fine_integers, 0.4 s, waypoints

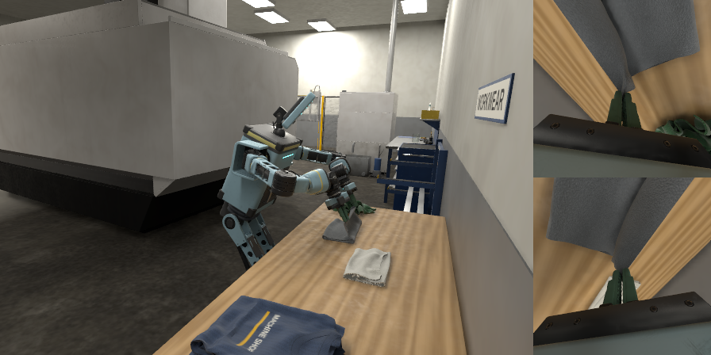R 533 -180 919, 48 0 -88, 61 72 34, 5. L 532 89 921, 49 0 -87, -62 71 -35, 4. Base. Camera 809 -1795 1449, -39 90 -20, 91 40 2
53257,-18013,91889,10054,24745,2613,465,53222,8893,92137,-10191,24489,-2629,384,0,0,0

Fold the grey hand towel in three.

53093,-18148,92004,10079,24708,2551,669,53082,8996,92251,-10180,24451,-2609,0,-48,-3,-1
